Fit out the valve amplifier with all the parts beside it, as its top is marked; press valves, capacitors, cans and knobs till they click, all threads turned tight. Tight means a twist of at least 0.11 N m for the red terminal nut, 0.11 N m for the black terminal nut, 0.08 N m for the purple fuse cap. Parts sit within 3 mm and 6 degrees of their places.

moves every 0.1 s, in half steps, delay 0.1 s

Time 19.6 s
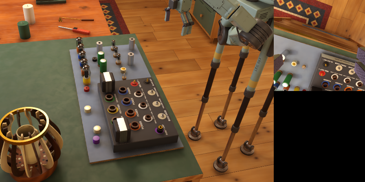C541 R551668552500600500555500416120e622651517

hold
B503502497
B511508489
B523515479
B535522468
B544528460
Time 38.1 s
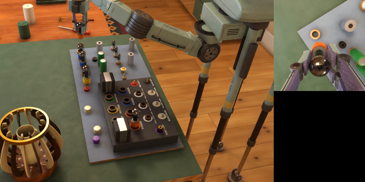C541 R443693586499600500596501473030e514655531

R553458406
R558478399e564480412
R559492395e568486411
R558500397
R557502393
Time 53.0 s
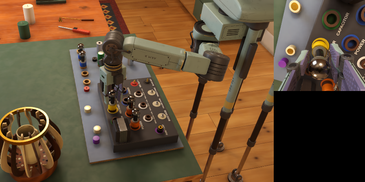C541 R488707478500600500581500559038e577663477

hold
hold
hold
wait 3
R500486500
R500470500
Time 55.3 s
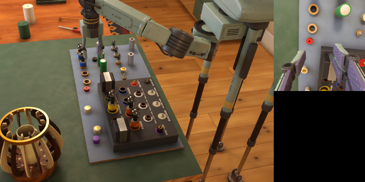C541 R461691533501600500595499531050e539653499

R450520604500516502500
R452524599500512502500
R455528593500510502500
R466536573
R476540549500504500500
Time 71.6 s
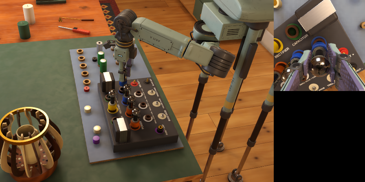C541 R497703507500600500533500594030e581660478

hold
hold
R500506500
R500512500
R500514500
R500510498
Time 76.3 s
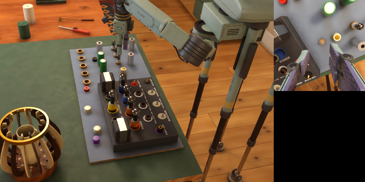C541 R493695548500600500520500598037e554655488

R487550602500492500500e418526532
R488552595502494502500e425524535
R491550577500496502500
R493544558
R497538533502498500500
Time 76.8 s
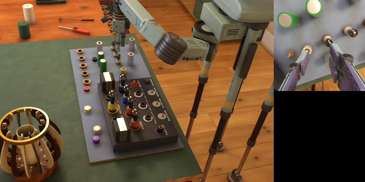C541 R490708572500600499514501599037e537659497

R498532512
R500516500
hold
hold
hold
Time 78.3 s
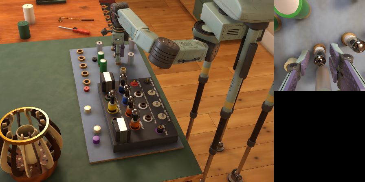C541 R490725575501600500514500599032e534665496

hold
hold
hold
hold
hold
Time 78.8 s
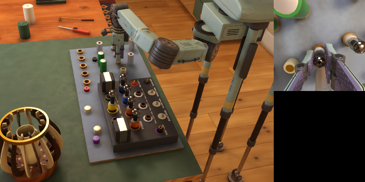C541 R490725575500600500514500599018e534665496

R500486500
R500470498
R504452487
R510442472
R519440444
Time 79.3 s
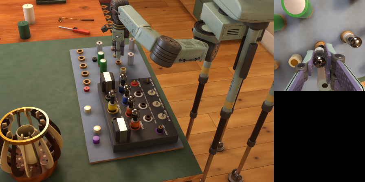C541 R490717572500600500514500599018e537662495

R527448418
R532456401e580510446
R533466397
R535474393
R534480391
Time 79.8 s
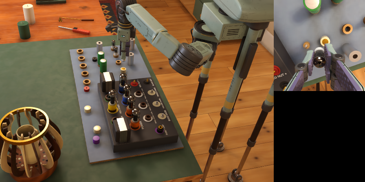C541 R498706548500600501514499599018e558664482

R536484390
R536486389e597510472
R536488389498500500500e601496483
R534488391e594496490
R534490391e593488499
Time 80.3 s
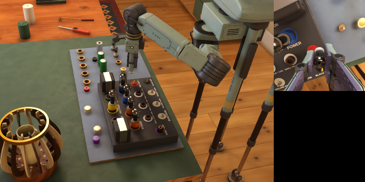C541 R506703523500600501514500599018e577666476

R534492391e584492502
R534492391e573502502
R536496389e570496508
R536498390e562494510
R535500395
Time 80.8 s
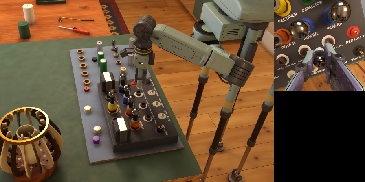C541 R516701492500600501514499599018e602665477

R533506397e544502507
R530512404e538490512
R525520421e530496509
R519528444
R509530468
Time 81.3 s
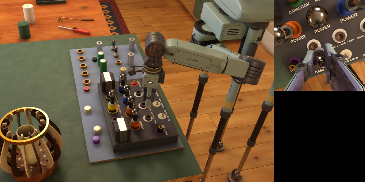C541 R523705470500600500514500599018e610667478

R502526488
R500516500
hold
hold
hold
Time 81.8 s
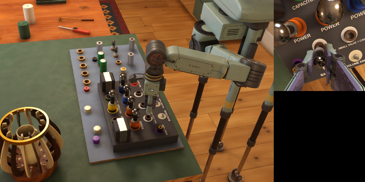C541 R524708468500600500514500599018e611669478

R498508500
R498514500
R500516500
R500512500
R500508500
R500506500
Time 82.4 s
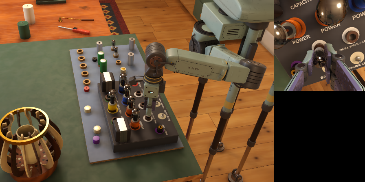C541 R524711468500600500514500599018e612670477

R500508500
R500510500
R500514500
R500516500
R500520500
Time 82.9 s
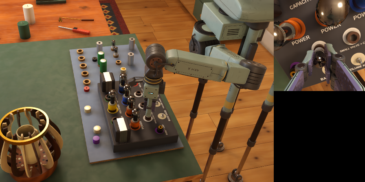C541 R524712468500600500514500599018e612671477

R500522500
R500524500
R500520500
R500522500
hold
hold
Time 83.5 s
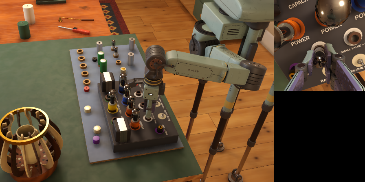C541 R524714468500600499514501599018e612671477

R500512500
R500504500
R500500500
R500496500
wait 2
R500496500500500500512
hold
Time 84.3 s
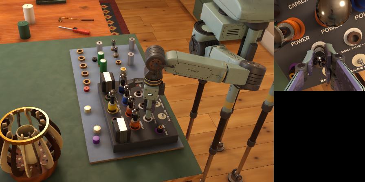C541 R524714468500600500514500599018e612671477

hold
hold
hold
hold
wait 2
R500486500
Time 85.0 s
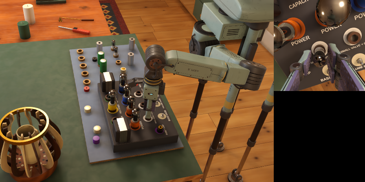C541 R524713468500600500514500599030e612671477

R500470502500500500507
R499448504
R496432511
R490424534
R480426562
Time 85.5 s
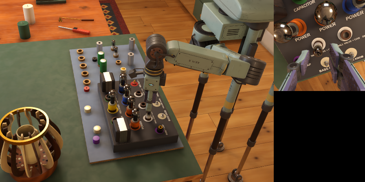C541 R523701470500600500514500599037e610666478

R472446586e466468506
R466468601e459484499
R466492609e452498492
R466502611e448496494
R466506611e442496495
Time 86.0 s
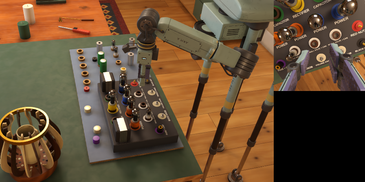C541 R516692493500600499514501599037e601659479

R464508611e437492498
R464508610e431494499
R464508610
R466508609
R464508613e416486516
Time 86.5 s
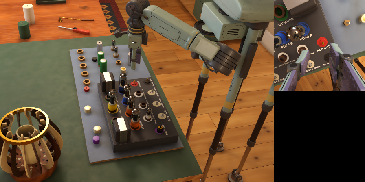C541 R506694525500600499514501599037e581655481

R464508611e405500516
R466508609e405498524
R466508609e397504529
R464508611e394506536
R464508611e388516543
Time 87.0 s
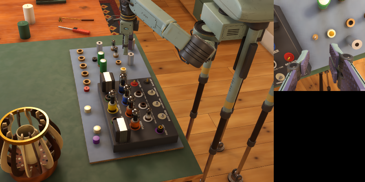C541 R497696554500600499514501599037e555655488

R466508609e399508553
R464512611e407502560
R465520607e407514564
R468532597e417522559
R471544584e434520554
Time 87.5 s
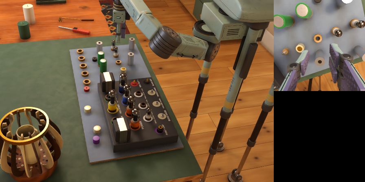C541 R489699579501600499514501599037e535656500

R480552560
R490554534
R494548513
R498532502
R500516500
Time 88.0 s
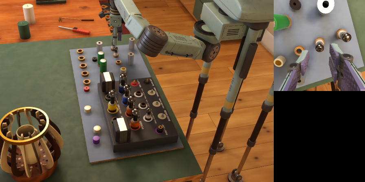C541 R486712590500600500514500599037e523661509

hold
hold
hold
R500512500
R500526500
R500538498
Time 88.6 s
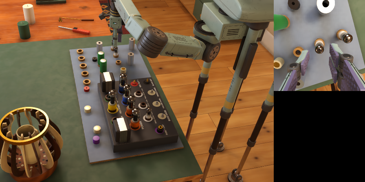C541 R486714590500600500514500599037e523663508

R500542500
R500538500
R500532500
R500524500
R500516500500500500463
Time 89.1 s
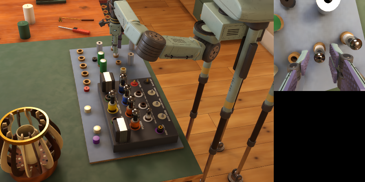C541 R486724590500600500514500599037e522666507

R500508500
R500504500
hold
R500502500
hold
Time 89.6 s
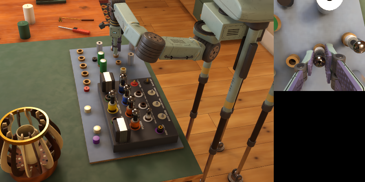C541 R486725590500600500514500599019e522667507

hold
R500486500
R501472496
R508458476
R516454451
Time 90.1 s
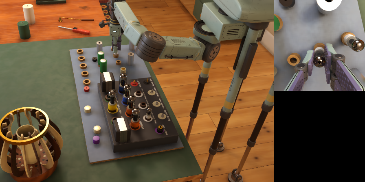C541 R486723590500600500514500599018e522666507

R526458423
R530464404e571504429
R534470391e581512426
R538472386e587516429
R538476388
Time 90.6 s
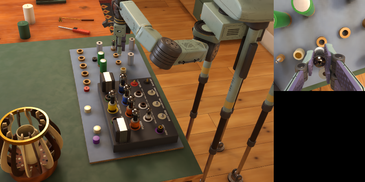C541 R493712567499600500514500599018e543666489

R536478389
R536478387
R537480384e611496461
R538482386e610494469
R536482387e610486481
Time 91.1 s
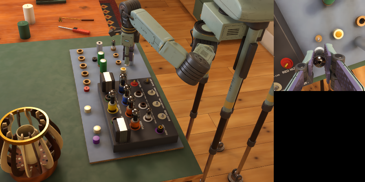C541 R501707541500600501514500599018e563668478

R536482387e606488488
R536484387e596496492
R538486386e595490500
R536492387e584494504
R536496389e574504504
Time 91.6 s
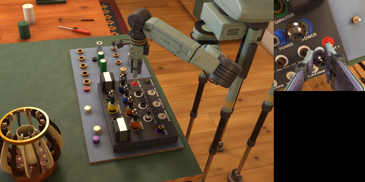C541 R511702512500600501514499599018e590667475

R533502395e564496509
R528514414e552494509
R522522436e535506504
R510528466e518518497
R502528488e508514497
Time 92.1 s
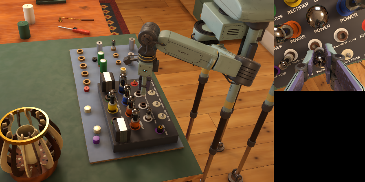C541 R519704488500600500514500599018e605667477

R500518498
R500506500
hold
hold
R500508500
R500516500
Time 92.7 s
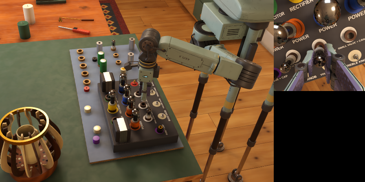C541 R519708486500600500514500599018e606669476

R500518500
R500512502
R500508502
R500506500
R500508498
